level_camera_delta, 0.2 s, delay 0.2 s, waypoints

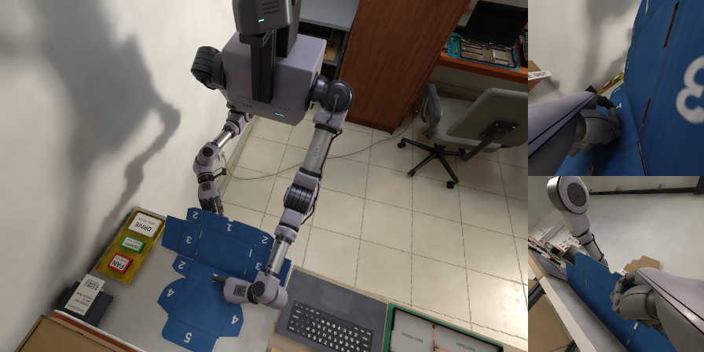R -164 1014 474, 22 68 -70, 19 -73 -66, 0, tips 32 78 94, 27 111 121, 5 40 64, -11 37 59, -27 36 55. L -115 1115 225, -35 93 9, 91 36 -21, 0, tips 33 -78 95, 27 -111 121, 5 -40 64, -11 -37 59, -27 -36 55. Base. Camera 1921, 1 84 54, 100 -1 0

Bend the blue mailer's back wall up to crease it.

R511533522500499499500t500500500i500502499m500499500r500500501l500500501 L502507501499499497500t500501502i499512504m500500500r500500500l500500501 B499500500
